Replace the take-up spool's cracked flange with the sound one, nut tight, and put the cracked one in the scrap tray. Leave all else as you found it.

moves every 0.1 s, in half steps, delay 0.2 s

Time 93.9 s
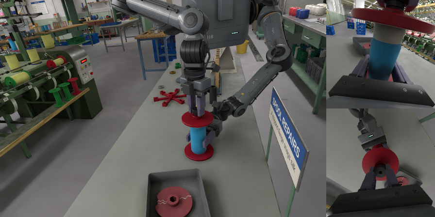C527 R518591406500600500566500425030e467495454 L515621403438510422422500562061e619572474

R500500500500600500500
R499500498500602500500
R499500498500602500500e499514496
R501500498500602500500
R502500499500602500500
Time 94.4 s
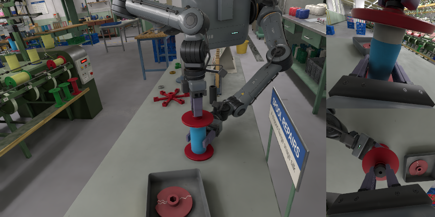C527 R518591407500600500500500400030e466499453 L515621403438510422422500563061e619572474

R502500499498602501500e498506499
R499500498498602501500e502492501
R499500498500604500500
R501500498500604500500e498508499
R501500498498602501500e502494501
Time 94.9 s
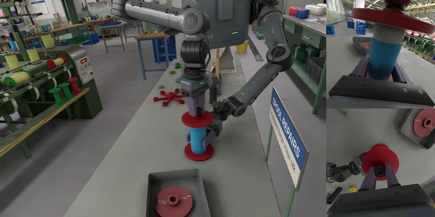C527 R518591407500600500418500443030e465501453 L514621403438511422422500562061e619572474

R499502498498602501500
R499500498498602501500e496504501
R499500496498602501500e500498500
R499500496498604501500e501492502
R499500496498602501500
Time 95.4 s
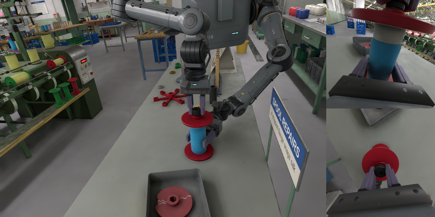C527 R518591407500600501407500537030e465502453 L514621403438511422422500563061e619572474

R498500499498602501500e496504501
R498500499498604501500e501494502
R498500499498604501500
R498500499498602501500e498508499
R498500499500602500500e502494501
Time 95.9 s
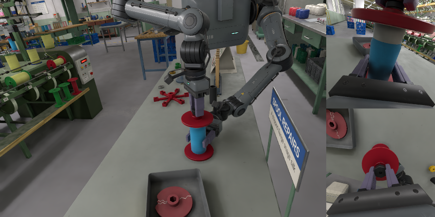C527 R518592407501600500479500598030e465502453 L514621403438510422422500563061e619572474

R498500499500602500500
R498500499498602501500e499506498
R498500501501604502500e502496499
R498500499500602500500e502490501
R498500501498602501500
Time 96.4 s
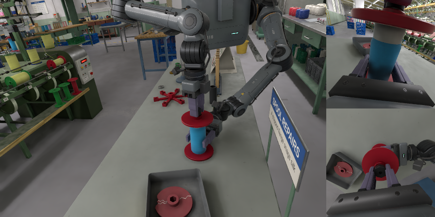C527 R518592406500600500569500572030e465503453 L514621403438510422422500563061e619572474

R498500501500596500517
R500500500500566500500
R500500500500534500500
R500500500500514500500
hold
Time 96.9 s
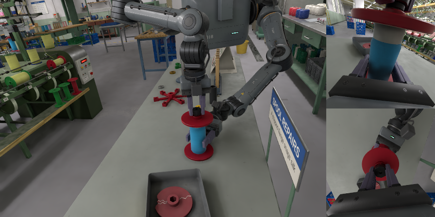C527 R518592406500600500600500494034e464504453 L514621403438510423422500563061e619572474

hold
hold
hold
R500500500500456500500e505484503
R500500500500412500500
R502500499500398500500
